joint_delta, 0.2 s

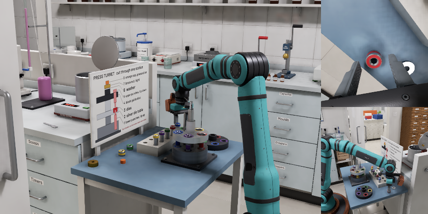R joints 22 10 101 0 69 -4, 688 -257 838, 0 0 -100, 31 95 0, 50. Camera -548 1196 1442, 67 -70 -26, -72 -69 1

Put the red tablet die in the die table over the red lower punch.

R500503508500489500500
